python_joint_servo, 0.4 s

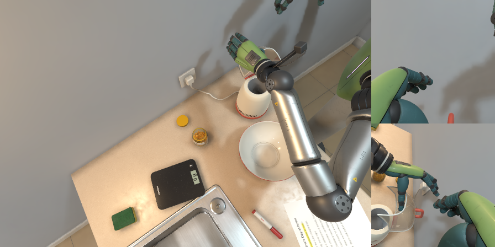R joints 132 12 -75 93 -77 86 -125, 375 108 481, 0 0 -100, 82 58 0, 96, tips 15 -12 123, 21 106 124, 4 106 125, -13 107 122, -28 104 102. L joints 119 85 -101 131 81 -28 63, 477 197 358, 30 -70 -64, -89 2 -45, 96, tips 15 12 123, 21 -106 124, 4 -106 125, -13 -107 122, -28 -104 102. Camera 329 724 947, 31 -26 -92, -85 -51 -14
right.servo_j([2.297, 0.201, -1.303, 1.617, -1.342, 1.508, -2.186])
right.gripper.move(0.096)
right.move_thumb(0.015, -0.012, 0.123)
right.move_index(0.021, 0.106, 0.124)
right.move_middle(0.004, 0.106, 0.125)
right.move_ring(-0.013, 0.107, 0.122)
right.move_little(-0.028, 0.104, 0.102)
left.servo_j([2.079, 1.475, -1.755, 2.283, 1.414, -0.497, 1.108])
left.gripper.move(0.096)
left.move_thumb(0.015, 0.012, 0.123)
left.move_index(0.021, -0.106, 0.124)
left.move_middle(0.004, -0.106, 0.125)
left.move_ring(-0.013, -0.107, 0.122)
left.move_little(-0.028, -0.104, 0.102)

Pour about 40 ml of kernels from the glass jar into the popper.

left.servo_j([2.101, 1.310, -1.827, 2.216, 1.111, -0.561, 1.581])
